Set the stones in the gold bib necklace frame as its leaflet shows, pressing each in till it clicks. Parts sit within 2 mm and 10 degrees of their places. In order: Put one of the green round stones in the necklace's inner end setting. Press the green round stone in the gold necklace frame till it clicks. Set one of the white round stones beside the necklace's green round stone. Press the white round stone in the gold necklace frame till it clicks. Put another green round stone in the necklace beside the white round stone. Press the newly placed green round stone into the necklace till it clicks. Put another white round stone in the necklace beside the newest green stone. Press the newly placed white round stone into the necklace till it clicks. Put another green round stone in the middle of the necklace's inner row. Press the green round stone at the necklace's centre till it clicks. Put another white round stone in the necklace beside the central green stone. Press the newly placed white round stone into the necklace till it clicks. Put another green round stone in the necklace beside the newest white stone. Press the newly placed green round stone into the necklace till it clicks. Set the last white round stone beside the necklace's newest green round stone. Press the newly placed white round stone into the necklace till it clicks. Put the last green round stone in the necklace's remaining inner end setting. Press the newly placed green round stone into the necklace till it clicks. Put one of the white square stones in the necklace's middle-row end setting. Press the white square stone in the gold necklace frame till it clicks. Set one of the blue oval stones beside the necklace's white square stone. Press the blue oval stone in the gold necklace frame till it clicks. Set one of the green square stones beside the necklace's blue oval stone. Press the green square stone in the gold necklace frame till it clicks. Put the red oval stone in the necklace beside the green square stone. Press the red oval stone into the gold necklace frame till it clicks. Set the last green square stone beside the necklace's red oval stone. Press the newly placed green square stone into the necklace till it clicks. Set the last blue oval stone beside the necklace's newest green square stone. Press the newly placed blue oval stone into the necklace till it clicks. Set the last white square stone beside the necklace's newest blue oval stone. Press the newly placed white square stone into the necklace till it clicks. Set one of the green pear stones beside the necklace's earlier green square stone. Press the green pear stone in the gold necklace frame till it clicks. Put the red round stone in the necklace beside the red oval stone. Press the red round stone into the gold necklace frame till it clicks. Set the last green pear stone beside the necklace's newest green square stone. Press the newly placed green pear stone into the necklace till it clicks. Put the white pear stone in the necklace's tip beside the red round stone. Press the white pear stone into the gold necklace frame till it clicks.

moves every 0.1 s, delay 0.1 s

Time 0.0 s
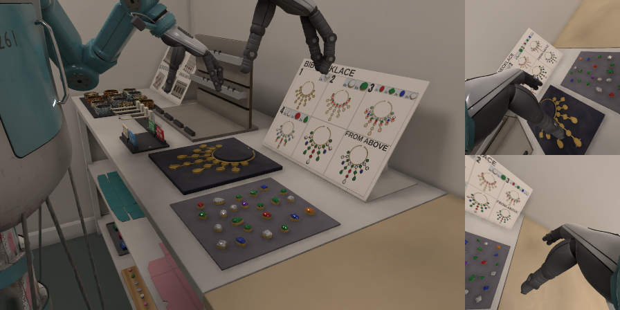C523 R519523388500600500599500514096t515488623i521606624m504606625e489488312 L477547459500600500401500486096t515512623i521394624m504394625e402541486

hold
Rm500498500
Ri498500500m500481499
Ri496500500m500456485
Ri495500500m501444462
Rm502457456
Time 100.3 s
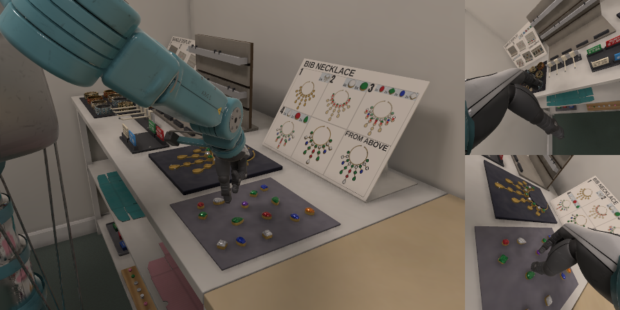C523 R499592411500600501537499593013t515527625i515567626m507543574e463506337 L350547533500600500449500414096t515512623i521394624m504394625e282541491

R493508448499501500500e456507479
R494508457e457515486
R495508469e465517493
R497506482e477514498
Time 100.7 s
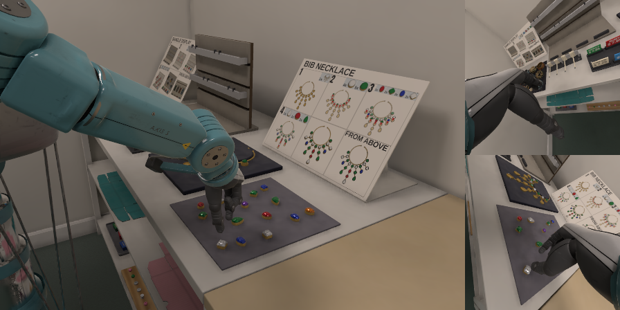C523 R496595391500600500539500592013t515527625i515567626m507543574e445508328 L350547533500600500449500414096t515512623i521394624m504394625e282541491

R498503492e487510500
Re494506501
hold
R500501500
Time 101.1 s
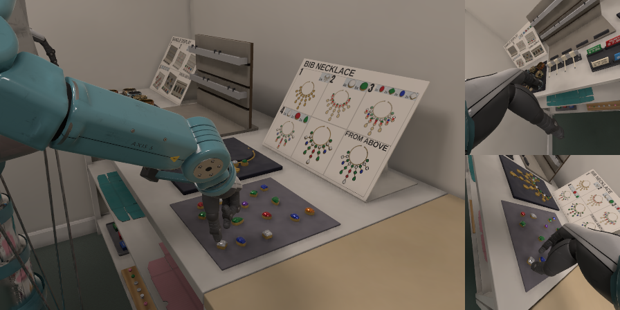C523 R495596388500600500538500592013t515527625i515567626m507543574e438513328 L350547533500600500449500414096t515512623i521394624m504394625e282541491

hold
hold
hold
hold
R501509500e496511504
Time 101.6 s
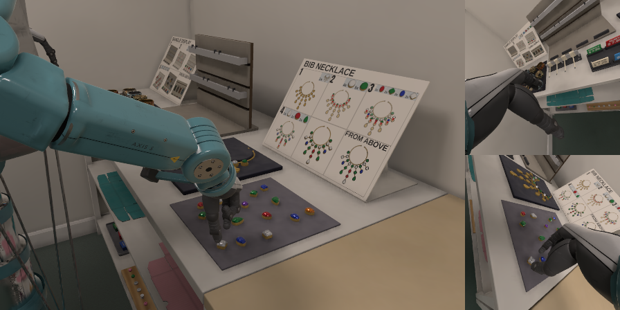C523 R495596388500600500538500592013t515527625i515567626m507543574e438513328 L350547533500600500449500414096t515512623i521394624m504394625e282541491

R501517500500499500500e494522509
R500517501
R500512500
hold
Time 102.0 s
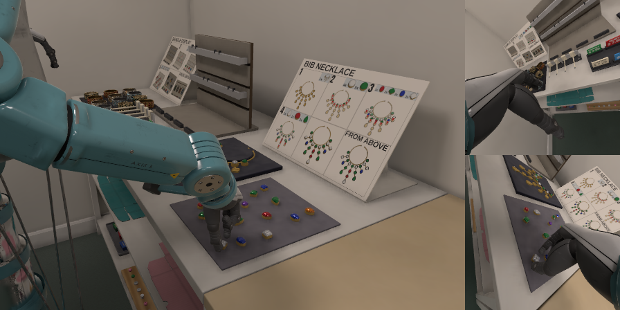C523 R495602388500600500538500593013t515527625i515567626m507543574e436519331 L350547533500600500449500414096t515512623i521394624m504394625e282541491

R500501500
hold
hold
Rt500503500i500497500
Rt500506500i500494500
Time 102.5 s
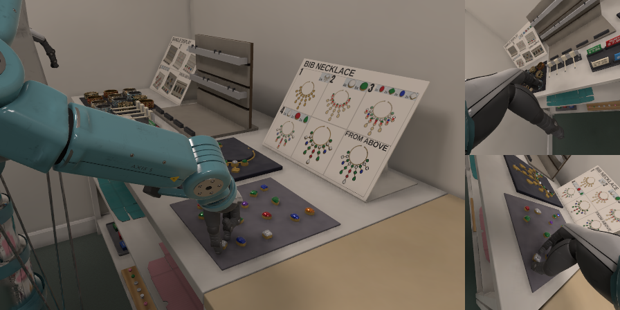C523 R495603388500600500538500593013t515527625i515567626m507543574e437520331 L350547533500600500449500414096t515512623i521394624m504394625e282541491

hold
Rt500505500i500494500
Rt500505500i501494500
Rt500501500
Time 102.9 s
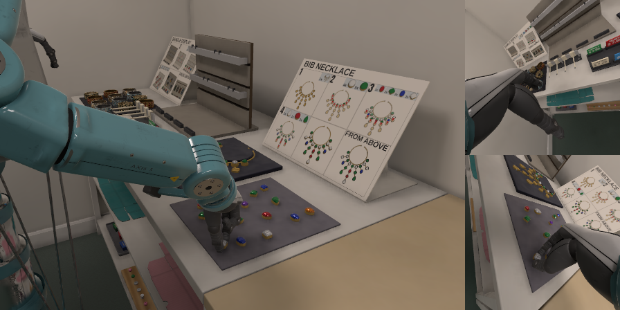C523 R495603388500600500538500593005t515533625i515562626m507543574e437520331 L350547533500600500449500414096t515512623i521394624m504394625e282541491

Rt501504498i501495498
Rt501506498i501494498m500500497
Rt501509498i501493498
Rm500500497
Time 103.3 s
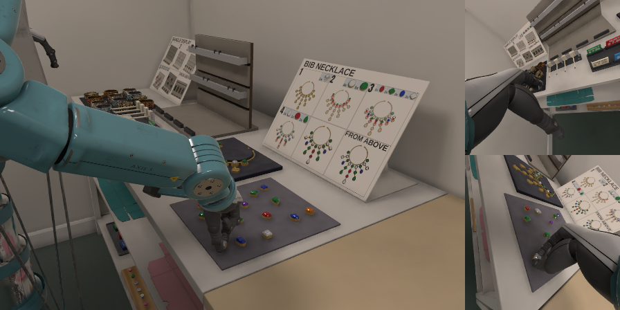C523 R495603388500600500538500593004t515533624i516560626m507543572e437520331 L350547533500600500449500414096t515512623i521394624m504394625e282541491

Rm500500497
Rm500500497
hold
R500500500m500500497
R500494501e495503501
